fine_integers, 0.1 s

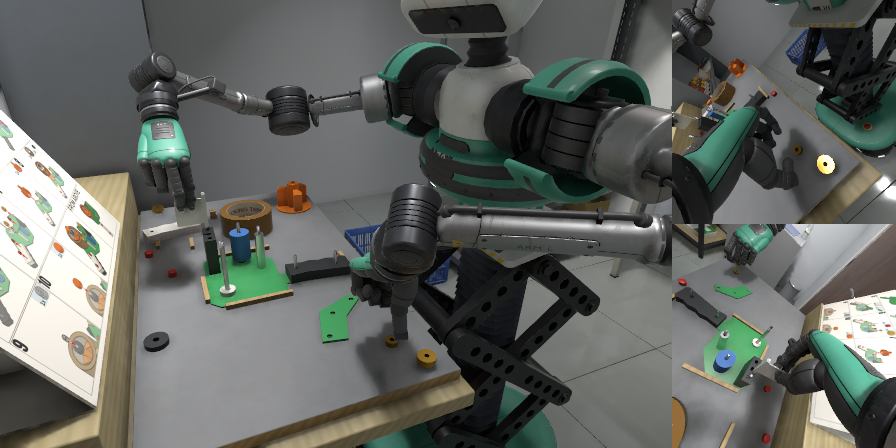R 578 -87 155, -1 0 -100, 2 100 0, 0, tips 15 40 124, 24 52 126, 7 52 125, -10 43 56, -22 42 51. L 343 220 61, 1 0 -100, 26 97 0, 25, tips 16 -19 107, 16 -75 108, 6 -43 75, -10 -40 66, -21 -39 60. Base. Camera 587 643 440, -33 -84 -43, -93 36 -1
57828,-8676,15493,-246,-31336,-55,0,1529,3989,12401,2416,5160,12573,710,5237,12506,-1050,4269,5583,-2223,4189,5063,34251,21966,6059,4107,31052,-13,2510,1628,-1891,10655,1625,-7474,10779,613,-4330,7464,-969,-4032,6613,-2128,-3898,5991,0,0,0

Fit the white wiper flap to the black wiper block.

57826,-8455,15160,-516,-31271,-502,0,1696,5354,11878,2194,4390,12278,546,4584,12183,-1071,4288,5571,-2182,4190,5047,34241,21965,6069,4107,31049,-12,2533,1688,-1882,10654,1662,-7484,10822,614,-4331,7474,-970,-4033,6596,-2052,-3881,5974,7,18,-2
